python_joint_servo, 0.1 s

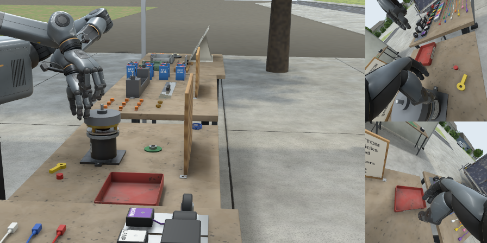R joints 126 68 -119 100 88 -57 71, 672 -224 292, 1 0 -100, 97 -25 0, 33, tips 17 22 123, 26 71 125, 6 72 125, -13 41 67. L joints 109 49 -97 122 65 -54 80, 511 -81 183, 1 0 -100, -88 48 -1, 48, tips 17 -15 124, 26 -79 124, 6 -79 125, -13 -40 67. Torso joints 542. Base. Camera 1490 -1343 591, -40 87 -27, 91 42 1
right.servo_j([2.205, 1.194, -2.082, 1.752, 1.543, -1.002, 1.231])
right.gripper.move(0.033)
right.move_thumb(0.017, 0.022, 0.123)
right.move_index(0.026, 0.071, 0.125)
right.move_middle(0.006, 0.072, 0.125)
right.move_ring(-0.013, 0.041, 0.067)
left.servo_j([1.896, 0.854, -1.698, 2.122, 1.133, -0.935, 1.404])
left.gripper.move(0.048)
left.move_thumb(0.017, -0.015, 0.124)
left.move_index(0.026, -0.079, 0.124)
left.move_middle(0.006, -0.079, 0.125)
left.move_ring(-0.013, -0.040, 0.067)
torso.move(0.542)
base.move(0.000, 0.000, 0.000)

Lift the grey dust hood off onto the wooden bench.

right.move_thumb(0.017, 0.022, 0.124)
right.move_index(0.025, 0.071, 0.125)
right.move_middle(0.006, 0.071, 0.125)
right.move_ring(-0.013, 0.041, 0.066)
left.servo_j([1.901, 0.960, -1.672, 2.122, 1.265, -0.838, 1.124])
left.move_thumb(0.017, -0.014, 0.124)
